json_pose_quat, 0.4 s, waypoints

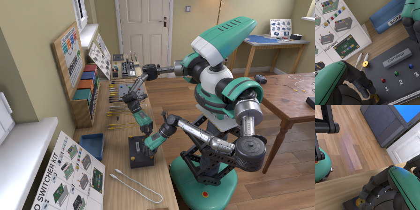R 456 -33 84, 1 1 -100, -47 88 0, 5, tips 15 37 124, 24 57 125, 6 57 125, -10 40 66, -21 39 59. L 484 128 84, 1 -1 -100, -100 9 -1, 5, tips 15 -37 125, 24 -56 125, 6 -57 125, -10 -40 66, -21 -39 59. Base. Camera 713 768 805, -31 -78 -54, -93 37 1
{"right": {"position": [0.456, -0.033, 0.084], "rotation": [0.004, -0.245, 0.970, 0.003], "gripper": 0.005, "thumb": [0.015, 0.037, 0.124], "index": [0.024, 0.057, 0.125], "middle": [0.006, 0.057, 0.125], "ring": [-0.010, 0.040, 0.066], "little": [-0.021, 0.039, 0.059]}, "left": {"position": [0.484, 0.128, 0.084], "rotation": [0.002, 0.676, -0.737, 0.008], "gripper": 0.005, "thumb": [0.015, -0.037, 0.125], "index": [0.024, -0.056, 0.125], "middle": [0.006, -0.057, 0.125], "ring": [-0.010, -0.040, 0.066], "little": [-0.021, -0.039, 0.059]}, "base": [0.000, 0.000, 0.000]}

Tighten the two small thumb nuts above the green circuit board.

{"right": {"position": [0.457, -0.032, 0.078], "rotation": [0.001, -0.559, 0.829, 0.001], "gripper": 0.006, "index": [0.024, 0.056, 0.125], "middle": [0.006, 0.057, 0.126], "ring": [-0.010, 0.040, 0.067]}, "left": {"position": [0.486, 0.127, 0.079], "rotation": [0.000, 0.887, -0.462, 0.006], "thumb": [0.015, -0.037, 0.124], "ring": [-0.010, -0.040, 0.065], "little": [-0.021, -0.039, 0.060]}}
